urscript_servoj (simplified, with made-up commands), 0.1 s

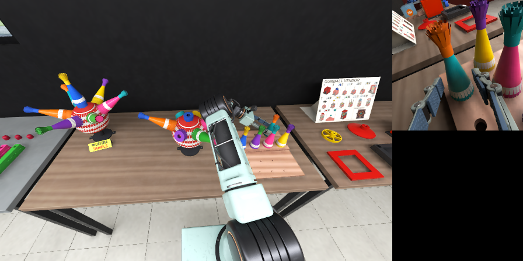R joints -8 75 -35 62 -32 63 119, 590 -340 54, -23 -87 -44, -97 26 -1, 58. Torso joints 342. Base. Camera 1 129 662, 70 -5 -71, -7 -100 0
servoj([-0.1482, 1.3167, -0.6137, 1.0846, -0.5653, 1.1040, 2.0765])
rq_move(148)
set_torso([0.342])
set_base([0.000, 0.000, 0.0000])

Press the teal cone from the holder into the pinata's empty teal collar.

servoj([-0.1403, 1.3218, -0.6164, 1.0862, -0.5668, 1.0914, 2.0776])
rq_move(179)
set_base([0.000, 0.000, 0.0001])
